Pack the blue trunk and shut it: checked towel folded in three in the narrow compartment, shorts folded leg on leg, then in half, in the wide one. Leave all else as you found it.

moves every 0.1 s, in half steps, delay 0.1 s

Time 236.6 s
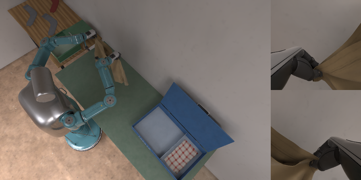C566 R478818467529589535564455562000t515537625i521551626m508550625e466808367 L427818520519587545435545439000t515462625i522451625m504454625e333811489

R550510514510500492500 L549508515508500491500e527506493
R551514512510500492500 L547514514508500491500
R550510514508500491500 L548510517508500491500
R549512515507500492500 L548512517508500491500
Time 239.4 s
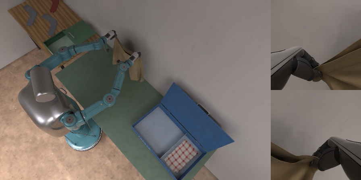C566 R519826479547571553551429549000t515537625i521551626m508550625e463817372 L467827533538570561449570451000t515462625i522451625m504454625e365818474

hold
hold
hold
hold
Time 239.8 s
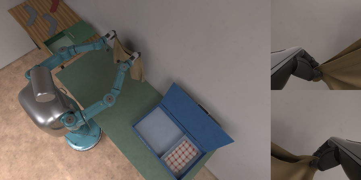C566 R519827479547571553551429549000t515537625i521551626m508550625e463817372 L467827533538570561449570451000t515462625i522451625m504454625e365818474

hold
hold
hold
hold
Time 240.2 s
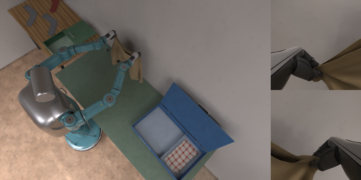C566 R519827479547571553551429549000t515537625i521551626m508550625e463817372 L467827533538570561449570451000t515462625i522451625m504454625e365818474

hold
hold
hold
hold
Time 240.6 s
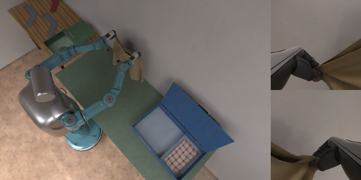C566 R519827479547571553551429549000t515537625i521551626m508550625e463817372 L467827533538570561449570451000t515462625i522451625m504454625e365818474

hold
R498514496 L497516498
R493534491 L491534495e485516510
R490554485 L487554490e478526513
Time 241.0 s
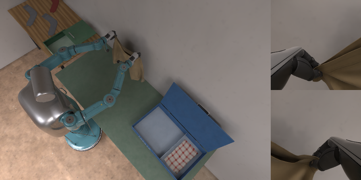C566 R519830478547571553551429549000t515537625i521551626m508550625e464820370 L466830533538570561449570450000t515462625i522451625m504454625e364820475

R488564481 L482566487
R483568481 L478570482
R479568476 L476568478
R474566473499500502500 L475564476
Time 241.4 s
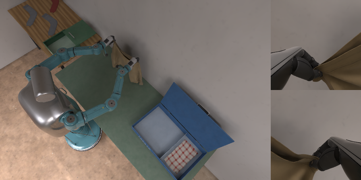C566 R515844474547571553551429549000t515537625i521551626m508550625e465830364 L462844529538570561449570451000t515462625i522451625m504454625e358829477

R473564470e508536467 L471562474499500502500
R469562470496500502500 L469560470498500503500
R466560468495500504500 L466560468495500504500e464528509
R465558465495500504500 L464558467495500504500e464524509
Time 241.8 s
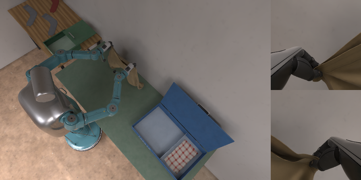C566 R509858467546573551552431550000t515537625i521551626m508550625e467838357 L455858523537572559448569449000t515462625i522451625m504454625e351836479

R465554465495500504500 L465554465495500504500
R463554464494500506500 L464554462494500506500
R463552464494500506500 L464552462494500506500
R461552463494500506500 L461552463494500506500
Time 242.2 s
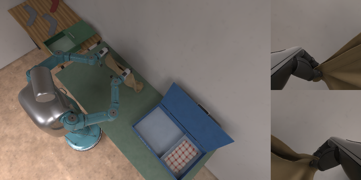C566 R501869460543576549555435553000t515537625i521551626m508550625e467844350 L447869515534575557445565447000t515462625i522451625m504454625e344842480

R461552463494500506500 L461552463494500506500
R462552461494500506500e499518471 L461552463494500506500e472518500
R461552463494500506500e499516471 L464552462494500506500
R463552464494500506500 L464552462494500506500
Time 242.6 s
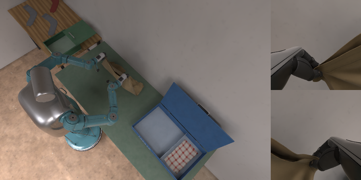C566 R492881451540580546558440555000t515537625i521551626m508550625e466849343 L439881507531578554443560445000t515462625i522451625m504454625e338847480

R463554464494500506500 L464554462494500506500
R463554464494500506500 L463554464494500506500
R463554464494500506500 L463554464494500506500
R465554465494500506500 L465554465494500506500e481518493
